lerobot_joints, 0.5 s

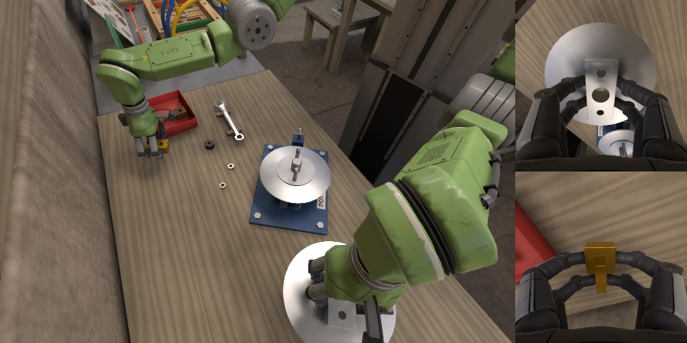R joints 16 31 2 54 147 105 72, 579 -335 849, 0 0 -100, 51 86 0, 30, tips 19 -23 130, 18 23 130, -18 13 130, -18 -14 130. L joints 8 -11 55 67 124 143 -111, 487 254 975, 0 0 -100, 68 -73 0, 35, tips 19 25 146, 18 -26 146, -18 -26 146, -18 25 146. Torso joints 832. Base. Camera 645 246 1416, -36 -48 -80, -80 60 0
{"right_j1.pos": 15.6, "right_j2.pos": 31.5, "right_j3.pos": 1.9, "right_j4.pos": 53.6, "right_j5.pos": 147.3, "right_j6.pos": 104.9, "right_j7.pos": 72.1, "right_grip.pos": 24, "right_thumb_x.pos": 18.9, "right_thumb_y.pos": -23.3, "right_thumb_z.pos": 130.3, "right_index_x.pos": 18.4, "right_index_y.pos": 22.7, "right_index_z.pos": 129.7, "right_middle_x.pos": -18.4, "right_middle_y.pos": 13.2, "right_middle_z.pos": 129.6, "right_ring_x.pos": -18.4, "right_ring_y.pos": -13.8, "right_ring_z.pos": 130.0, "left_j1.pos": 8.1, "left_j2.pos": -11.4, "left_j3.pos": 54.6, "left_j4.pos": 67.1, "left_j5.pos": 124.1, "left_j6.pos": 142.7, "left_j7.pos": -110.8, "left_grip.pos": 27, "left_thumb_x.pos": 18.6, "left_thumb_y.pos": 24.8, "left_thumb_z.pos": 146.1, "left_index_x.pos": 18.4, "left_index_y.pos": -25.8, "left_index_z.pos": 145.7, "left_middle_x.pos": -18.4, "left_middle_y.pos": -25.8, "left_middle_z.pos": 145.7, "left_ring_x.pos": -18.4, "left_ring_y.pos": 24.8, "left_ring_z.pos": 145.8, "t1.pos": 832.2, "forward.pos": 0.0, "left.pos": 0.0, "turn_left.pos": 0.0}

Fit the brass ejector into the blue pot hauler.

{"right_j1.pos": 14.9, "right_j2.pos": 22.2, "right_j3.pos": 17.5, "right_j4.pos": 66.7, "right_j5.pos": 129.7, "right_j6.pos": 135.3, "right_j7.pos": 52.5, "right_grip.pos": 12, "right_thumb_x.pos": 18.6, "right_thumb_y.pos": -10.2, "right_thumb_z.pos": 123.6, "right_index_x.pos": 18.4, "right_index_y.pos": 2.6, "right_index_z.pos": 119.4, "right_middle_x.pos": -18.4, "right_middle_y.pos": -6.1, "right_middle_z.pos": 117.7, "right_ring_x.pos": -18.4, "right_ring_y.pos": 5.3, "right_ring_z.pos": 118.0, "left_j1.pos": 8.0, "left_j2.pos": -11.5, "left_j3.pos": 55.0, "left_j4.pos": 67.0, "left_j5.pos": 123.8, "left_j6.pos": 143.1, "left_j7.pos": -111.1, "left_grip.pos": 16, "left_thumb_x.pos": 18.6, "left_thumb_y.pos": -12.2, "left_thumb_z.pos": 128.0, "left_index_x.pos": 17.4, "left_index_y.pos": 26.3, "left_index_z.pos": 110.6, "left_middle_x.pos": -17.4, "left_middle_y.pos": 26.1, "left_middle_z.pos": 110.8, "left_ring_x.pos": -17.4, "left_ring_y.pos": -26.3, "left_ring_z.pos": 111.8, "t1.pos": 832.6, "forward.pos": 0.1, "left.pos": 0.0, "turn_left.pos": 0.0}
